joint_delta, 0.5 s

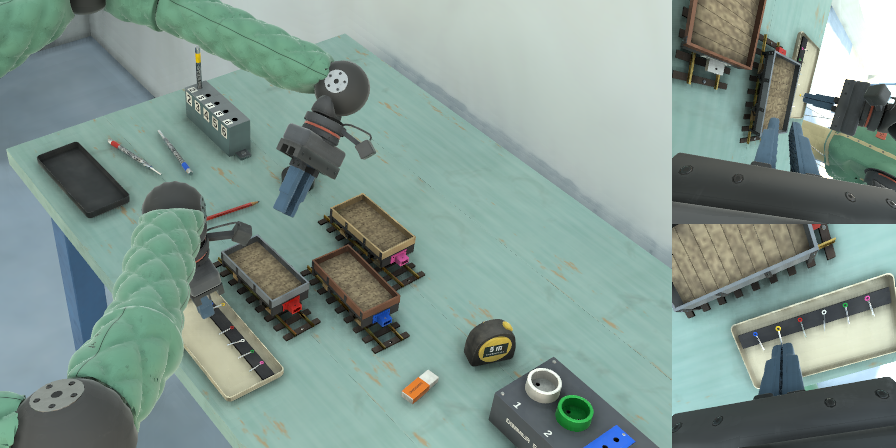R joints 105 5 -104 105 -88 69 64, 621 255 45, 15 10 -98, 58 -81 0, 1. L joints 112 64 -117 92 146 -87 -21, 726 410 131, -34 -65 -68, -53 -47 71, 14. Torso joints 523. Camera 864 -788 1144, -4 75 -66, 99 9 5

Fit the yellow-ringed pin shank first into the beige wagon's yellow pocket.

R523496501519347418569499 L499499500499500500499500
